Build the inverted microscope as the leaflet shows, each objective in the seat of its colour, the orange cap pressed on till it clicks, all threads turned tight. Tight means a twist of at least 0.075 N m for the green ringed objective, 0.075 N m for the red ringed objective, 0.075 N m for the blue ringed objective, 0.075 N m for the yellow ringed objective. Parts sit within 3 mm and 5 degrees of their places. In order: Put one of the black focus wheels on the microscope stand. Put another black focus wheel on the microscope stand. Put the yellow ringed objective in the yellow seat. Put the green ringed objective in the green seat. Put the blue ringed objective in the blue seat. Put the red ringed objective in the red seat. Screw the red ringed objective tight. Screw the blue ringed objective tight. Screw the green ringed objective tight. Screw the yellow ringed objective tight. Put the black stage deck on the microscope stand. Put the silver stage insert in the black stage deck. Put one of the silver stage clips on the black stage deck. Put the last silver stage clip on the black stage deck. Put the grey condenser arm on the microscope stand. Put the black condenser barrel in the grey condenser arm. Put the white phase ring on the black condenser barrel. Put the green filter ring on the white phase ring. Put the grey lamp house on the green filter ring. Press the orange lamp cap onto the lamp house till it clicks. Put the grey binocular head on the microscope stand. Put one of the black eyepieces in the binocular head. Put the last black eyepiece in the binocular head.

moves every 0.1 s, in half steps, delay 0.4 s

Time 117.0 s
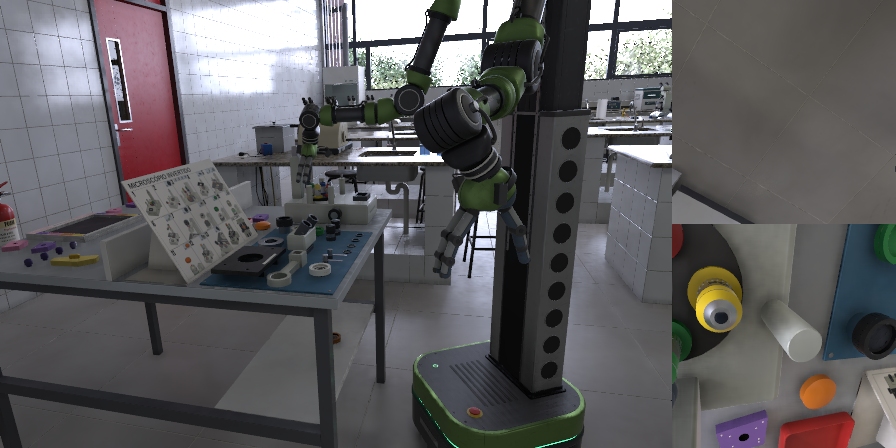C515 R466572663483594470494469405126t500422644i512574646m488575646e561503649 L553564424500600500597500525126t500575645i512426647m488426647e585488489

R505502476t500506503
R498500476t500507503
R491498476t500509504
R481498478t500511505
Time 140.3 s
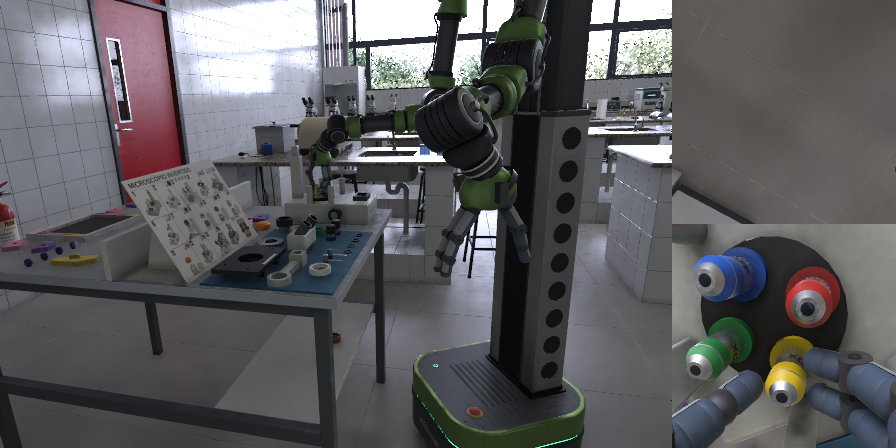C515 R476577667487599511575517436024t500479645i512520647m488520646e581507645 L554564424500600500597500525126t500575645i512426647m488426647e585487489

R502500501500516500500t500506498i500497499m500497499
R500498503500526500500t500517494i500490496m500491496
R500500503500532500500t500525488i500483492m500484492
R500500503500534500500t500526486i500481491m500481491
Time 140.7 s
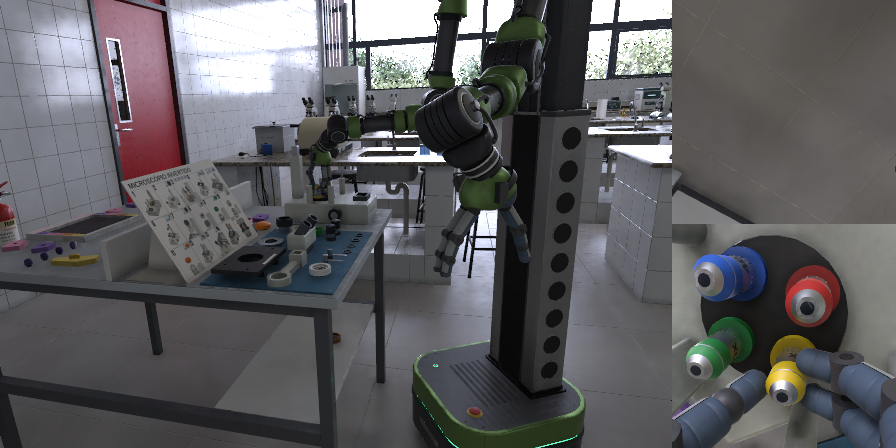C515 R476577667487598511574517435016t500482646i512515647m488515647e581507645 L554563424500600500597500525126t500575645i512426647m488426647e585487489

R502498501500534500500i500481491
R502498501500534500500m500481492
R502498501502534501500
R502498501502534501500
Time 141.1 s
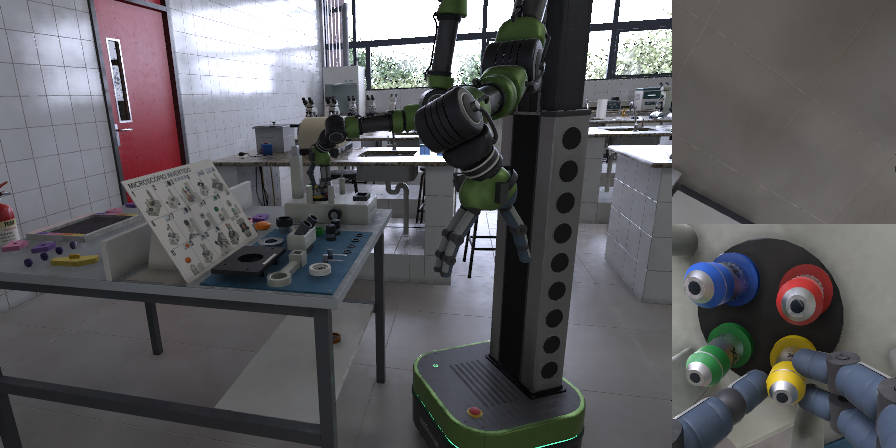C515 R476577667488599513564517425012t500485645i512513646m488514646e578507644 L554564424500600500597500525126t500575645i512426647m488426647e585487489

R502498501502534501500
R502498501500530500500
R502498501500524500500
R502498501502518501500
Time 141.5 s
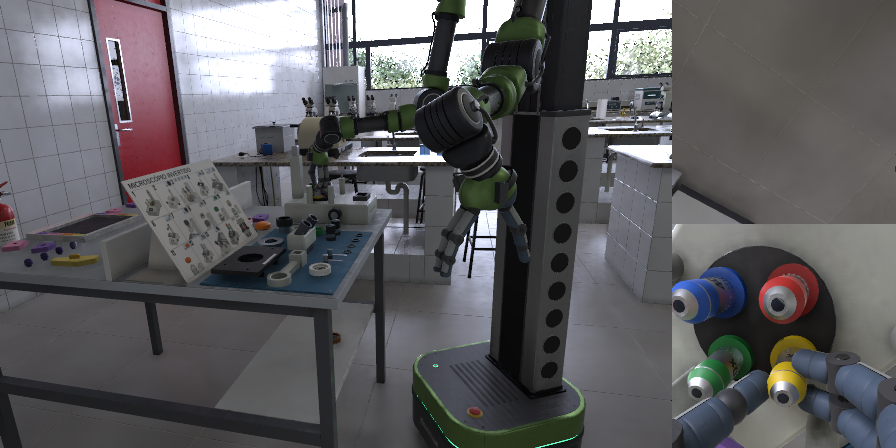C515 R476577667491599515549517415011t500485645i512513646m488514646e574506644 L554563424500600500597500525126t500575645i512426647m488426647e585487489

R502498501502514501500
R502498501502512501500
R502498501502512501500
R502498501502512501500
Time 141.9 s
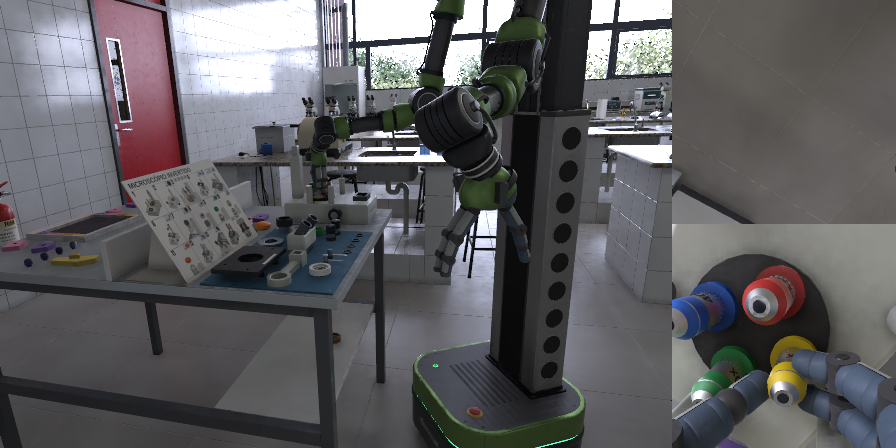C515 R476577667494599515535517408011t500485644i512513646m488514646e570506644 L554563424500600500597500525126t500575645i512426647m488426647e585487489

hold
R502500501500500500500
hold
hold
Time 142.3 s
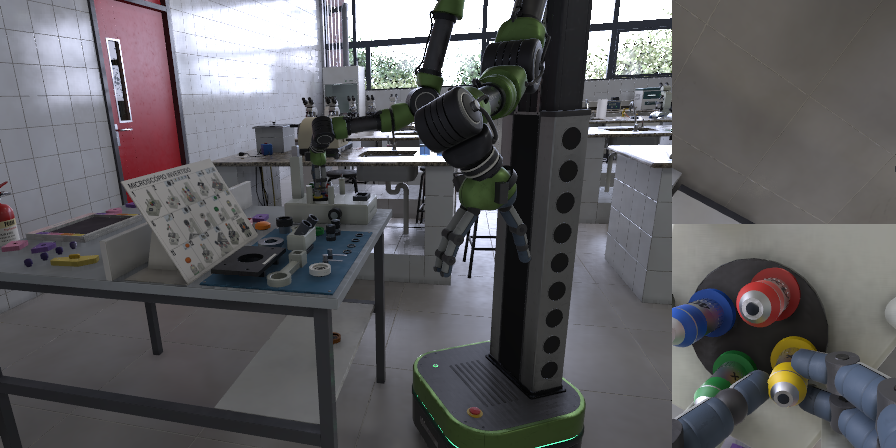C515 R476577667495599516530517406011t500485644i512513646m488514646e568505644 L554563424500600500597500525126t500575645i512426647m488426647e585487489

hold
Rt500524488m500480491
Rt500521490i500484493m500482492
Rt500509497i500493498m500492498
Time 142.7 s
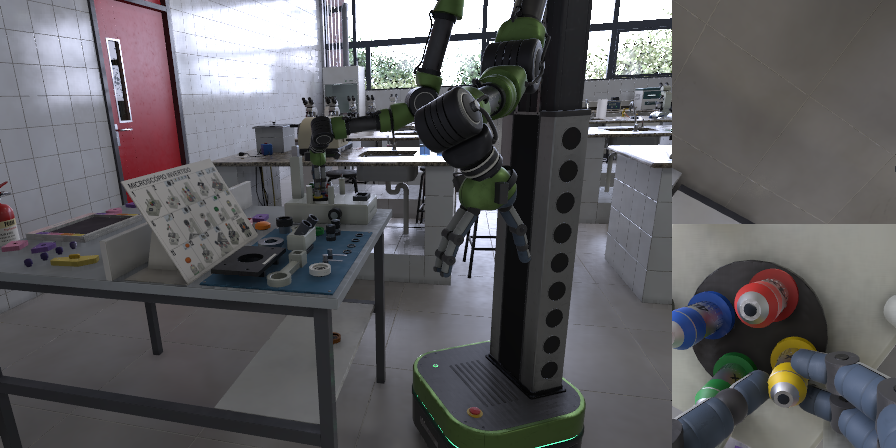C515 R476577667496599516529516406011t500485644i512513646m488514646e568505644 L554563424500600500597500525126t500575645i512426647m488426647e585487489

R502498501t500499500i500501500m500501500
Rt500498500i500502500m500502500
Rt500497500i500503500m500503500
Ri500503500m500503500
hold
Ri500502500
Ri500502500
Rt500499500i500503500m500501500
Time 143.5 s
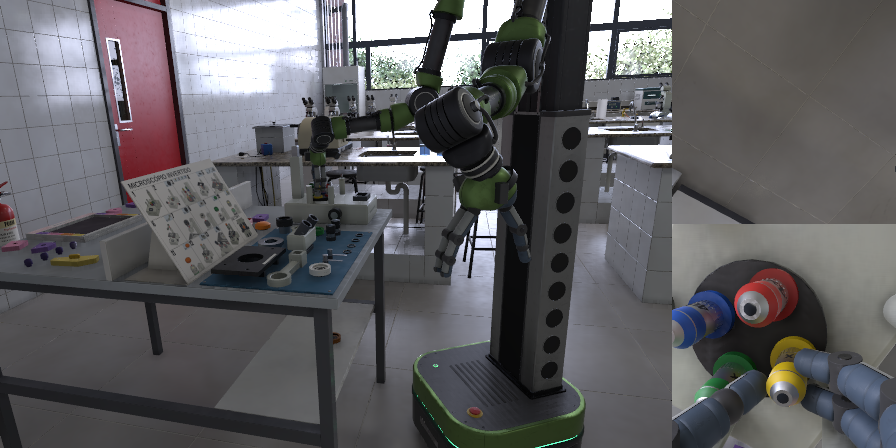C515 R476577667495599516529517406018t500481645i512516646m488518646e568505644 L554564424500600500597500525126t500575645i512426647m488426647e585487489

R502496501
R500488503t500498500m500501500
R502478504497498500500
R498468509490496500500
R498462513481494498500
R493462522470492497500
R490468530462490497500
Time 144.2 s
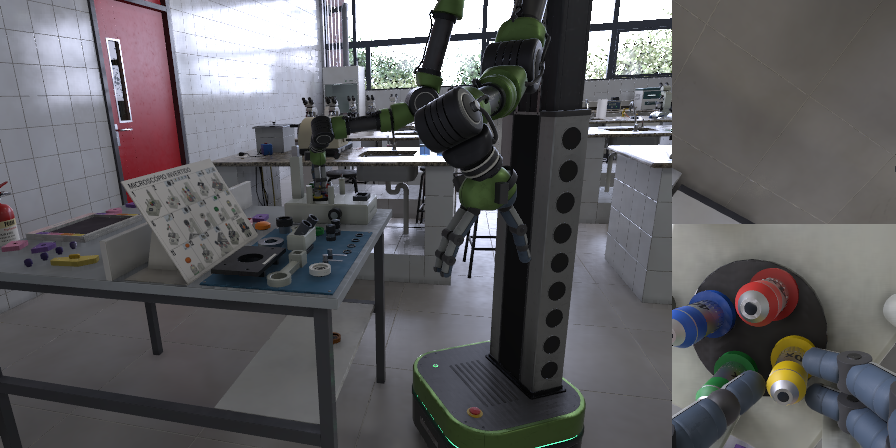C515 R476576667495599516529517406022t500480645i512520646m488519646e568505644 L554564424500600500597500525126t500575645i512426647m488426647e585487489

R486478535456488495500
R484486538454486495500
R481498538454486495500
R481506538455486493500
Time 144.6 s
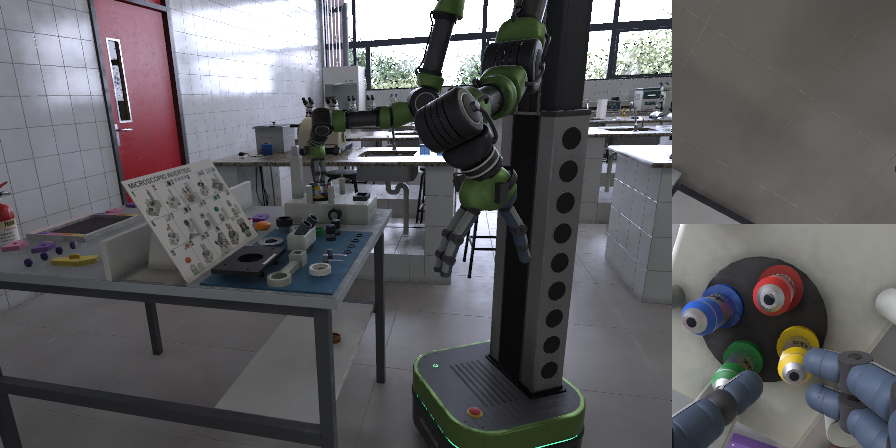C515 R475570668496600505532506406023t500479645i512520646m488520646e569505646 L554564424500600500597500525126t500575645i512426647m488426647e585487489

R482518534458488493500
R484526531462488494500
R489534522471492496500
R494538515481494498500
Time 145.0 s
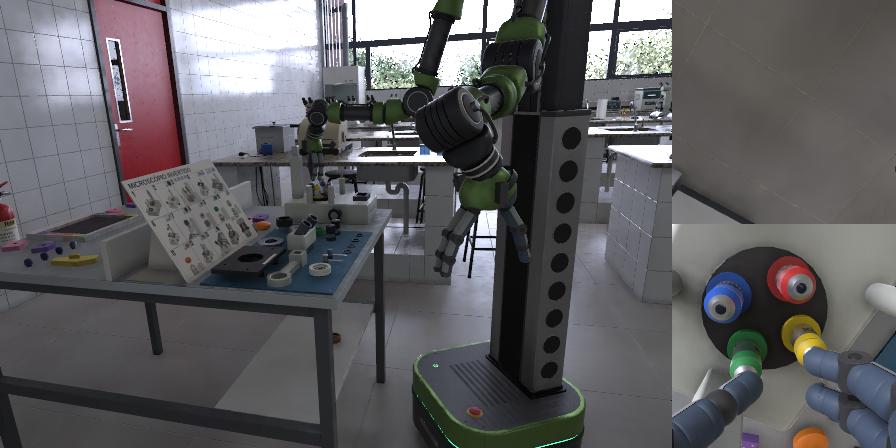C515 R472568674500598479539481410023t500479645i512520646m488520646e563504651 L554563424500600500597500525126t500575645i512426647m488426647e585487489

R500534507
R500524503
R502514501
R502506501500500500500
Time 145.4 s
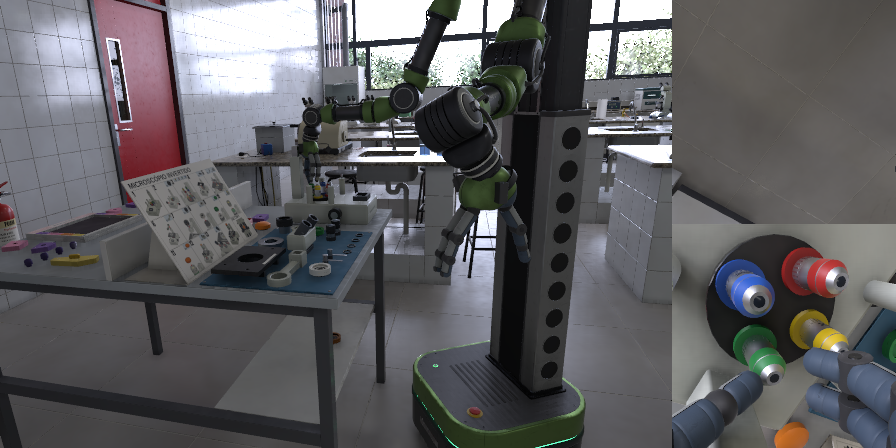C515 R470573678505591460543462418023t500479645i512520646m488520646e555500657 L554563424500600500597500525126t500575645i512426647m488426647e585487489

hold
hold
hold
Rt500504500i500496500m500495500
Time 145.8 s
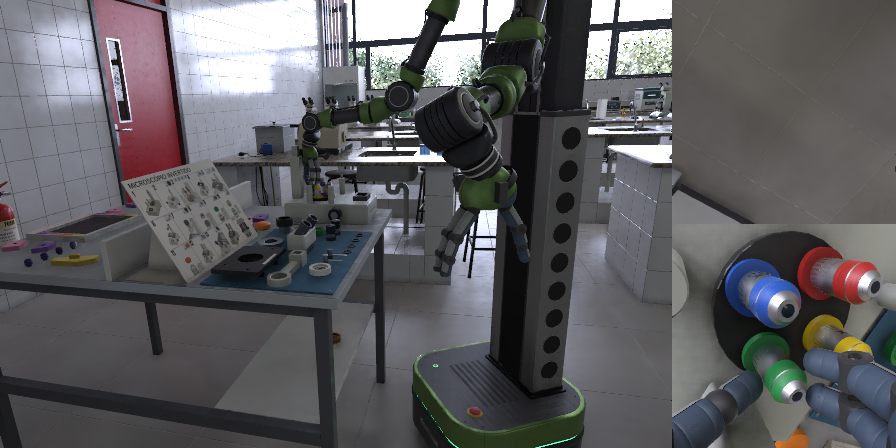C515 R469577678505590458544460420023t500479645i512520646m488520646e553499658 L554563424500600500597500525126t500575645i512426647m488426647e585487489

hold
Ri500496500
R502500501500502500500t500499500i500496500m500501500
R502500501500510500500i500495500m500501500
R503500502500522500500t500504499i500497499m500496499
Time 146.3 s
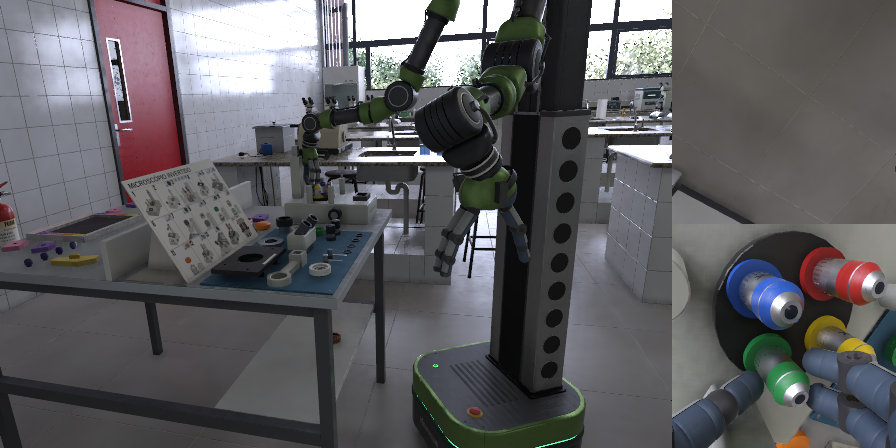C515 R469577678505590458544460420018t500482645i512517646m488517647e553499658 L554563424500600500597500525126t500575645i512426647m488426647e585487489

R504500501500530500500t500514495i500490496m500488496
R504500501500532500500t500515494i500490495m500487495
R504500501500534500500t500516494i500488495m500486495
R504498501500534500500t500516493i500488495m500485494
R504498501500534500500t500518492i500486494m500484493
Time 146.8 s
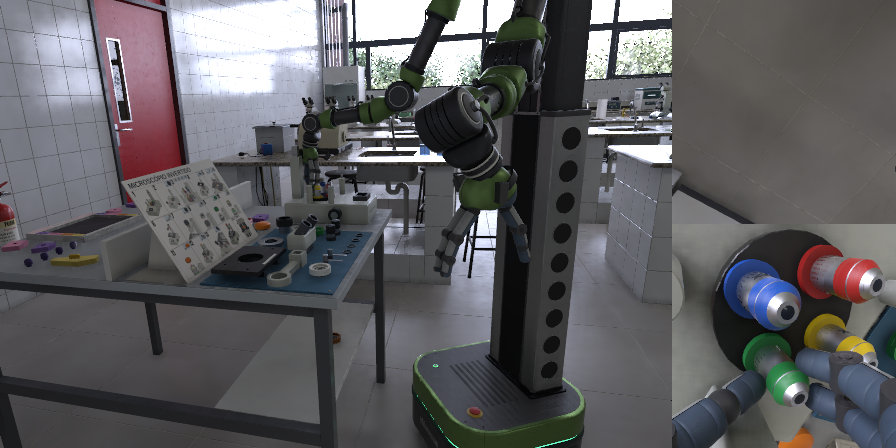C515 R470577678503590457538460417017t500482645i512515647m488517647e554500658 L554563424500600500597500525126t500575645i512426647m488426647e585487489

R504498501500534500500t500520490i500484493m500482492
R504498501499534502500t500522489i500482492m500480491
R504498501497534500500
R504496501498534499500
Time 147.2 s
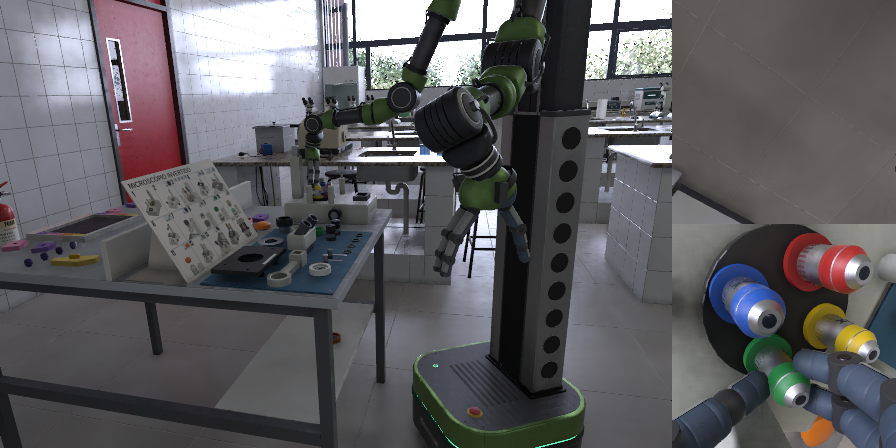C515 R470577678494591458522460411013t500484644i512514646m488515646e556501657 L554563424500600500597500525126t500575645i512426647m488426647e585487489

R504496501498532499500
R503496500500524500500
hold
hold
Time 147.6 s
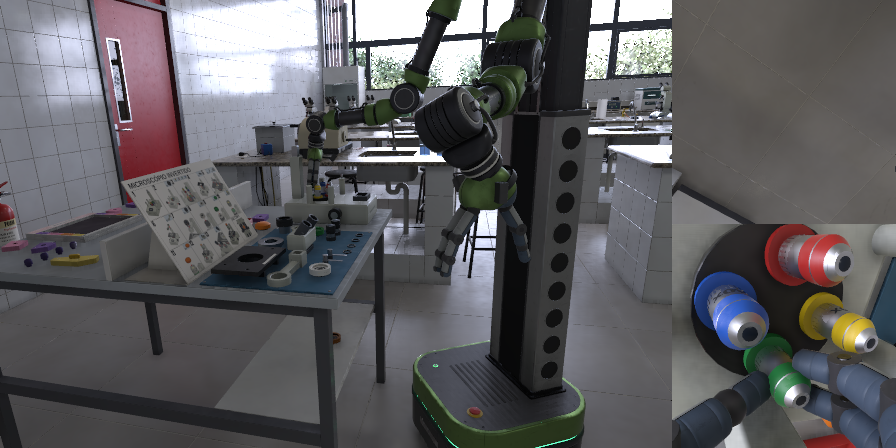C515 R470578678486590459505460409012t500485644i512513645m488515646e558502656 L554563424500600500597500525126t500575645i512426647m488426647e585487489

hold
hold
hold
hold
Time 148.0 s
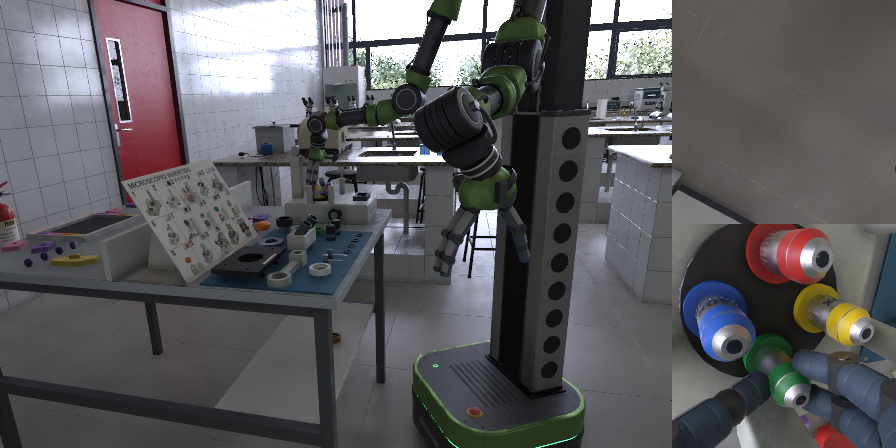C515 R470578678481590462494460409012t500485644i512513645m488515646e559502655 L554563424500600500597500525126t500575645i512426647m488426647e585487489

hold
R503494500
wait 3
Rt500511495i500491497m500490496
Rt500501500i500499500m500499500
Rt500499500i500502500m500502500
Rt500498500i500503500m500503500
hold
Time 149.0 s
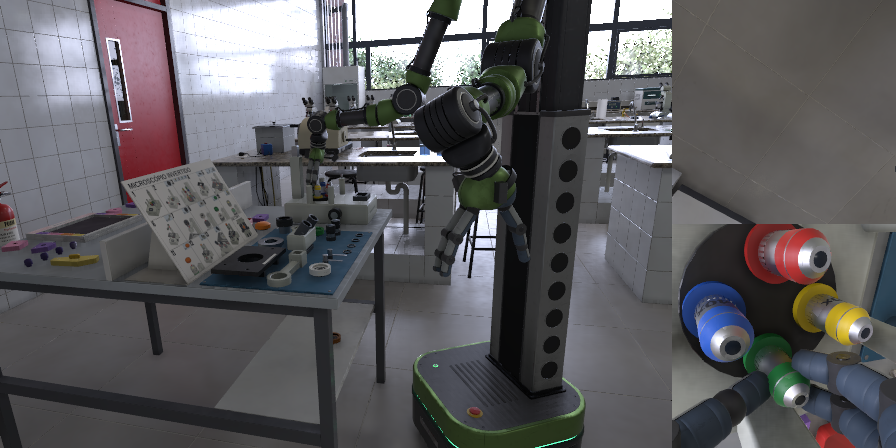C515 R470577678481590462494460409012t500484644i512513645m488515646e560502655 L554563425500600500597500525126t500575645i512426647m488426647e585487489

hold
R502498501
R502496501
R502488501
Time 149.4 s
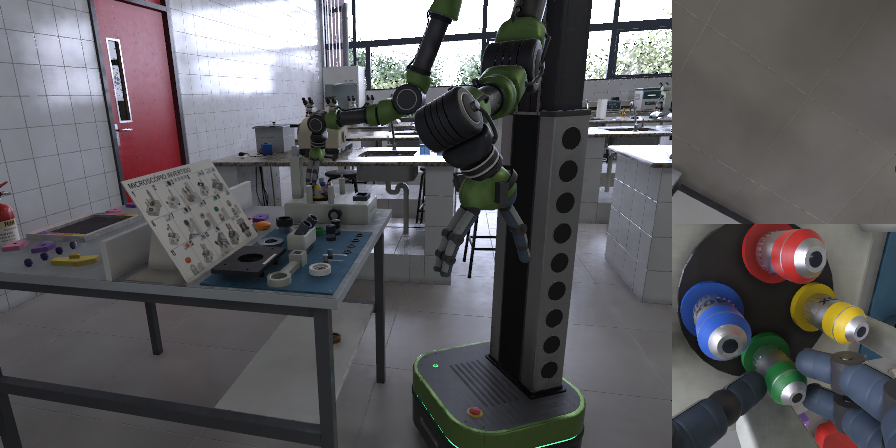C515 R470577678481590461493460409019t500481644i512516646m488518646e560502655 L554563424500600500597500525126t500575645i512426647m488426647e585487489

R503476500t500501500
R506464499504496498500
R508454499511490496500t500501499
R512452497519482494500t500502499
R520456493528476493500t500501500i500502500m500501500
R528466489533470492500t500498501i500503500
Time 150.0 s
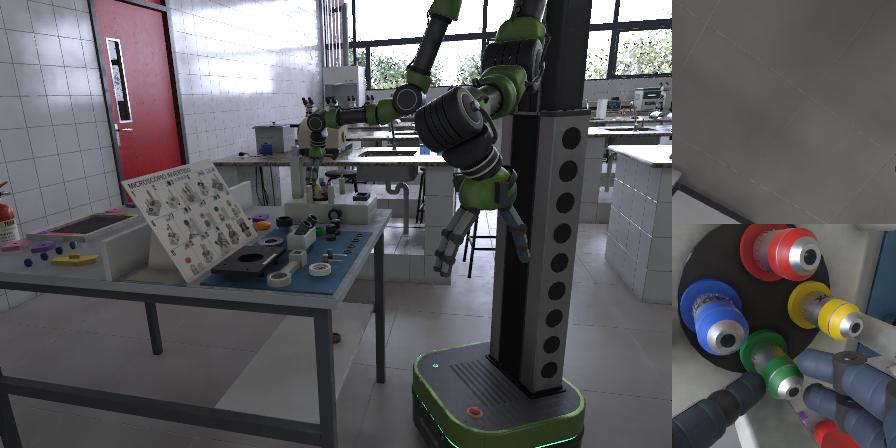C515 R470575678481590462493460409019t500481644i512516646m488518646e560502655 L554563424500600500597500525126t500575645i512426647m488426647e585487489

R536476485538468493500t500497502i500503501m500502500
R539484485536468495500
R542492484538468496500t500498501
R542500484538468499500
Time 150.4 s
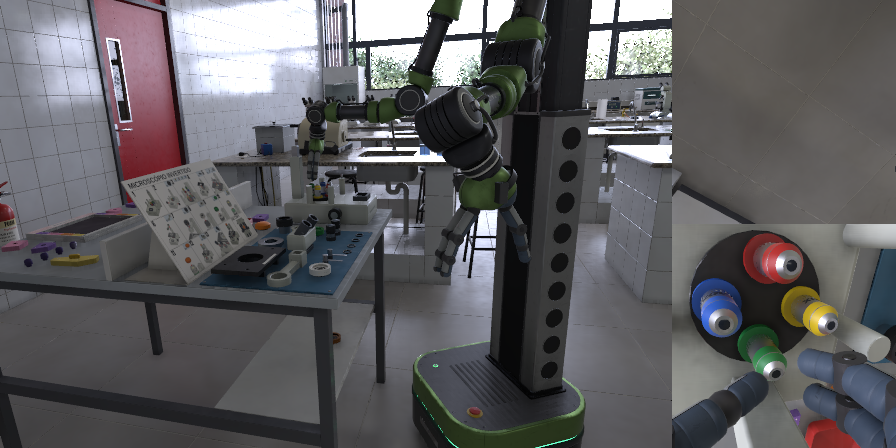C515 R472567677488595470502470405018t500482644i512517646m488518646e563504652 L554563424500600500597500525126t500575645i512426647m488426647e585487489

R541510486540466500500
R540522487536468502500
R534532488533470502500
R527540490528476503500
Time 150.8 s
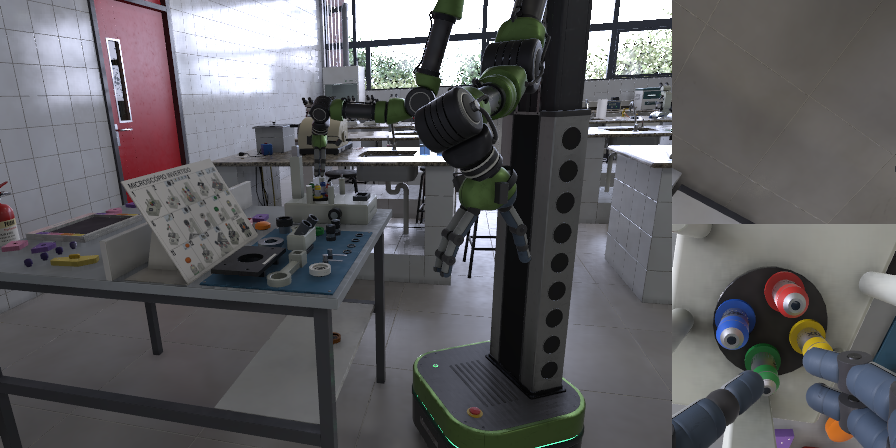C515 R478565675494599490519491402023t500480645i512520647m488520646e571506647 L554563424500600500597500525126t500575645i512426647m488426647e585487489

R519546494520482503500
R511542498
R504534501
R503522502
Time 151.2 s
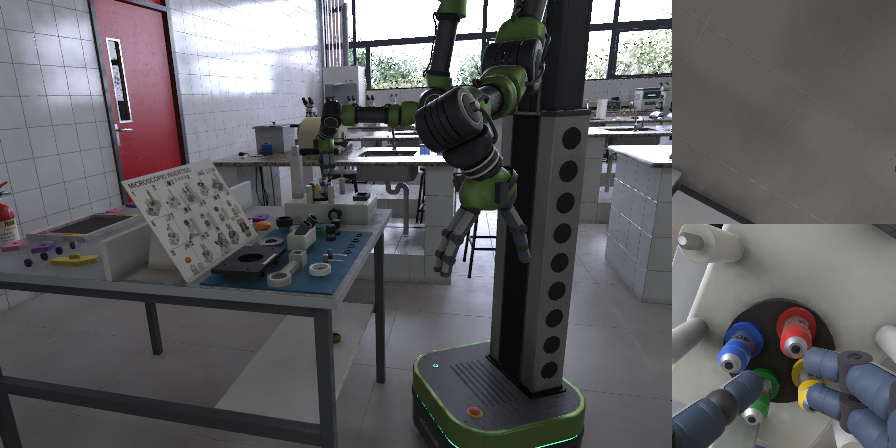C515 R484569673494599509536511407023t500479645i512520647m488520646e581507645 L554564424500600500597500525126t500575645i512426647m488426647e585487489

hold
hold
R502500501500500500500
hold
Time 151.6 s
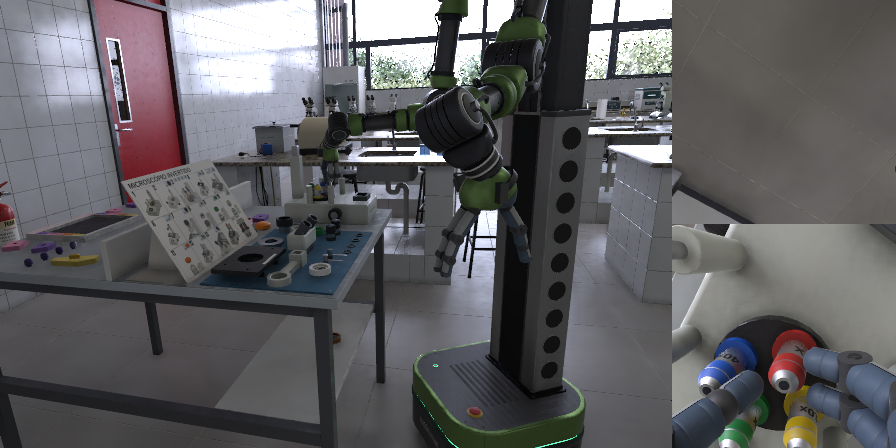C515 R486575672492598516541517411023t500479645i512520647m488520646e583508645 L554564424500600500597500525126t500575645i512426647m488426647e585487489

hold
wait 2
R502502504
hold
hold
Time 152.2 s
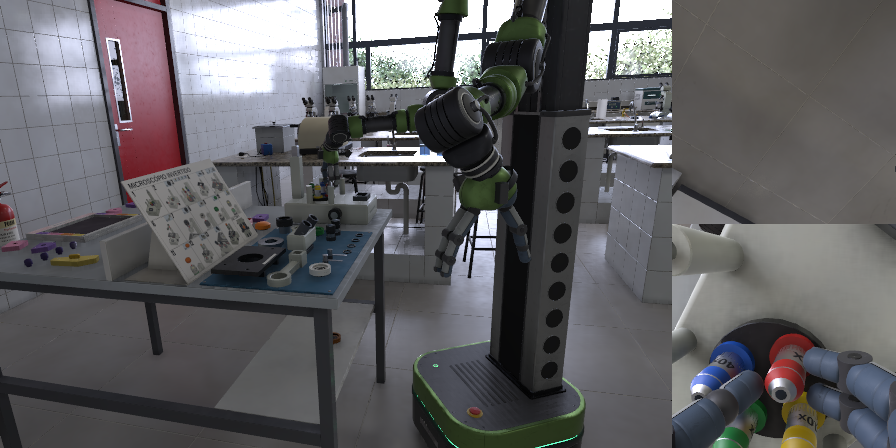C515 R486576672492598516541518411023t500479645i512520647m488520646e582508645 L554564424500600500597500525126t500575645i512426647m488426647e585487489

hold
Rt500504500i500496500m500496500
Rt500505500i500495500m500495500
Ri500495500
Rt500505500i500495500m500495500
R502500501500510500500t500499500i500499500m500495500
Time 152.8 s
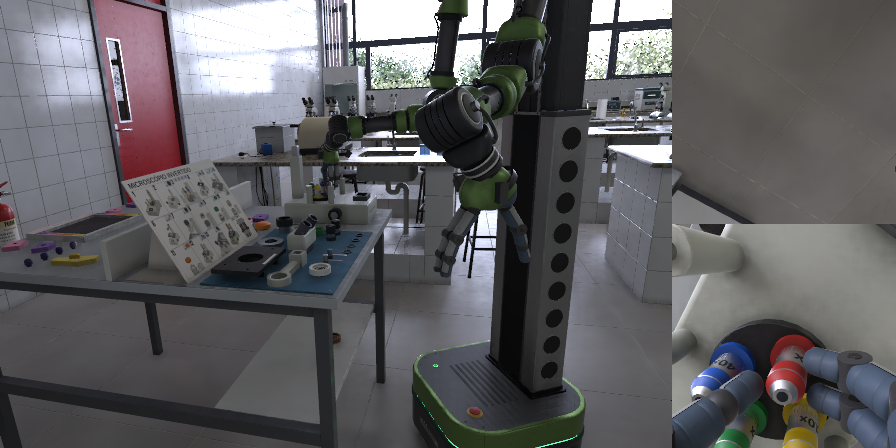C515 R486577673492598516541518411023t500480645i512519647m488520646e582508645 L554563424500600500597500525126t500575645i512426647m488426647e585487489

R502500501500520500500t500505498i500496498m500497499
R502500501500530500500t500515493i500489495m500490495
R500500503500532500500t500520491i500485494m500487494
R502500501500534500500i500487495
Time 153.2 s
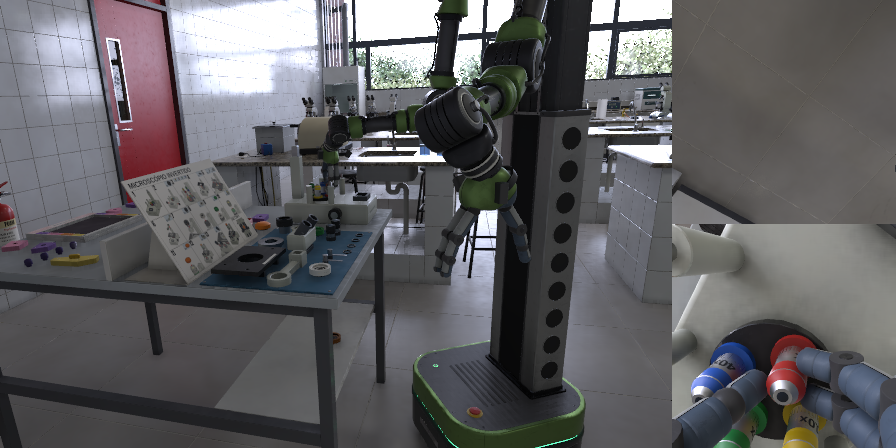C515 R486577673493598516540518410015t500483646i512515647m488515647e582507645 L554563424500600500597500525126t500575645i512426647m488426647e585487489

R502498501500534500500t500520491i500485494m500486494
R502498501500534500500t500522489i500483493m500484493
R502498501500534500500t500524487i500481492m500482492
R502498501500534500500
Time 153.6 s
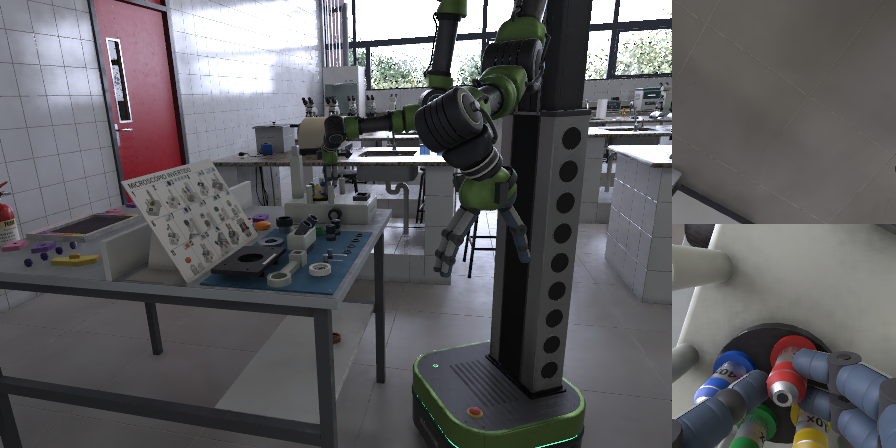C515 R486577673495598517525517405012t500485645i512514646m488514646e578507645 L554563424500600500597500525126t500575645i512426647m488426647e585487489

R502498501500536500500t500524488
R502498501502536501500
R502498501502534501500
R500498500502524501500
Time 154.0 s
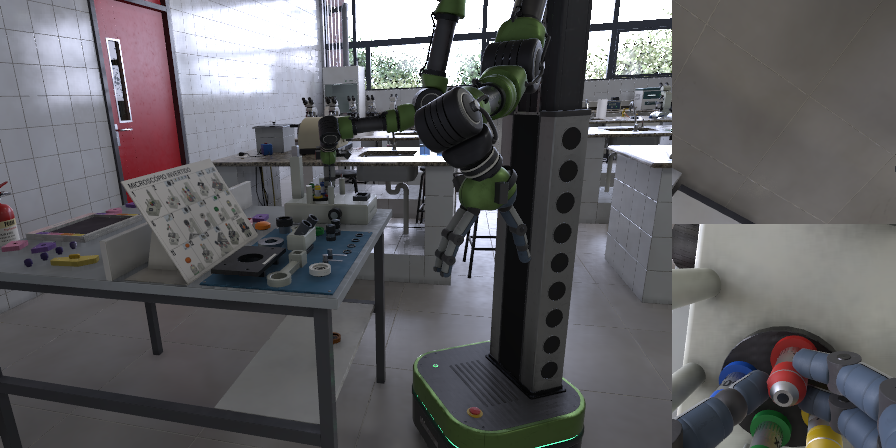C515 R486577673499599517506517402012t500485644i512514646m488514646e573506645 L554563424500600500597500525126t500575645i512426647m488426647e585487489

hold
hold
hold
hold
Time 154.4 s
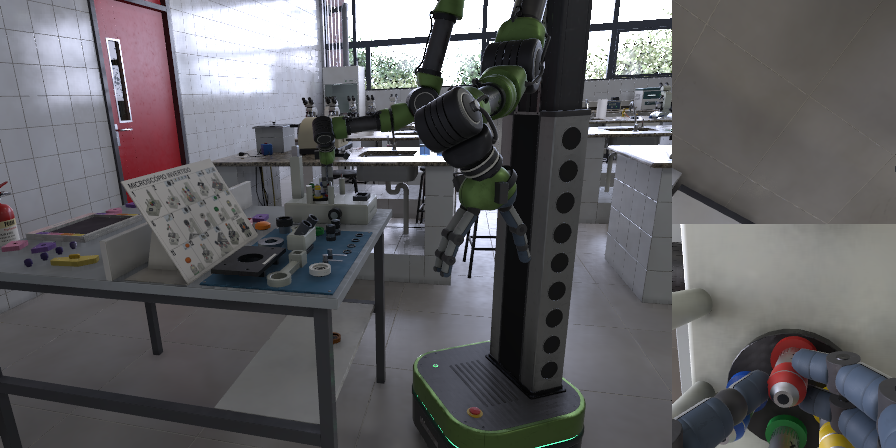C515 R486577673502599517489517402012t500485644i512513646m488514646e568505645 L554563424500600500597500525126t500575645i512426647m488426647e585487489

Rt500513495i500491497m500490497
Rt500501500i500499500m500499500
Rt500498500i500502500m500501500
Rt500498500i500503500m500503500
Rt500498500i500503500m500503500
hold
Rt500499499
